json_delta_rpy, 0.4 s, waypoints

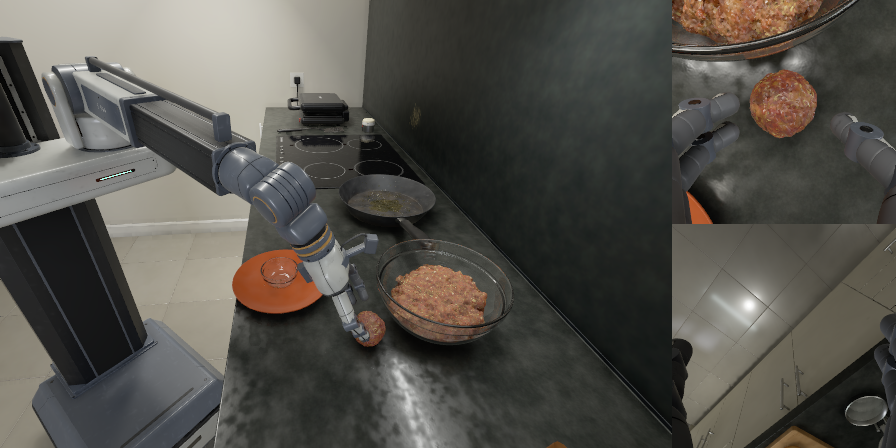R 570 -320 288, 0 0 -100, 0 100 0, 126, tips 0 -75 146, 12 74 147, -12 74 147. L 801 186 63, 35 30 -89, 64 -76 0, 64, tips 0 42 145, 12 -39 147, -12 -40 147. Camera 999 -162 473, -50 69 -52, 80 60 3

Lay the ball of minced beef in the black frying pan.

{"left": {"position": {"x": 11.5, "y": 10.4, "z": -33.8}, "grip": 0.40, "thumb": {"thumb_x": 0.0, "thumb_y": -6.8, "thumb_z": 0.0}, "index": {"index_x": 0.0, "index_y": 6.6, "index_z": 0.0}, "middle": {"middle_x": 0.0, "middle_y": 7.5, "middle_z": 0.0}}}
